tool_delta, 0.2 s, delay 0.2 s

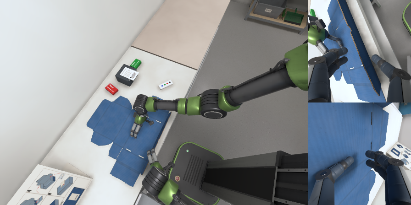R -147 871 196, -33 65 -69, -26 -76 -59, 26, tips 0 -22 145, 12 21 147, -12 21 147. L -31 809 61, -16 75 64, 36 65 -66, 53, tips 0 36 145, 12 -34 147, -12 -34 147. Base. Camera 903, -4 91 42, 100 4 0

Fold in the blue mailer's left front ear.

R507491507500501501531t500470503i500500500m500500500 L477513469506531523500t500501500i500500500m500500500 B500500500
